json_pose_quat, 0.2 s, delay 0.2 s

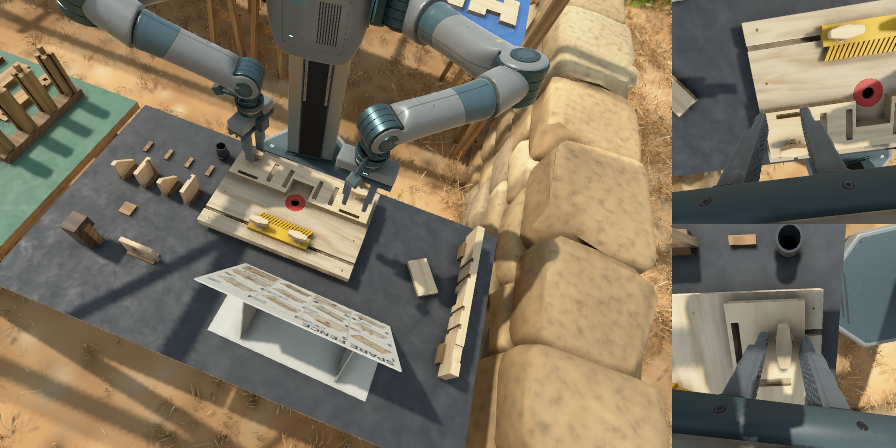R 471 -86 902, 0 0 -100, -94 35 0, 38. L 625 217 998, 0 0 -100, -17 -99 0, 40. Base. Camera 1116 160 1748, -49 3 -87, -18 98 13
{"right": {"position": [0.471, -0.086, 0.902], "rotation": [0.001, -0.570, 0.822, 0.000], "gripper": 0.038}, "left": {"position": [0.625, 0.217, 0.998], "rotation": [0.000, 0.996, -0.085, -0.002], "gripper": 0.040}, "base": [0.000, 0.000, 0.000]}

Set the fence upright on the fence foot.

{"right": {"position": [0.474, -0.096, 0.937], "rotation": [0.000, -0.601, 0.799, 0.000]}, "left": {"position": [0.640, 0.259, 0.991]}}
